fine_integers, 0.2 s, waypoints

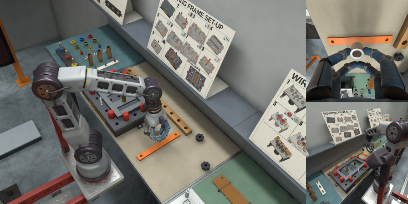R 571 -201 92, 0 -22 -98, 100 0 0, 25, tips 18 -20 146, 18 21 146, -18 6 141, -18 -5 141. Base. Camera 86 -825 1161, 40 55 -73, 81 -59 0
57149,-20104,9232,21024,21067,-2391,2505,1846,-2013,14574,1842,2092,14610,-1842,555,14088,-1842,-480,14106,0,0,0

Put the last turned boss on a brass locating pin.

57333,-14548,10529,21082,21128,-2286,1010,1845,473,13488,1842,-1456,12891,-1842,-1209,13121,-1842,1283,13135,-1,0,-1
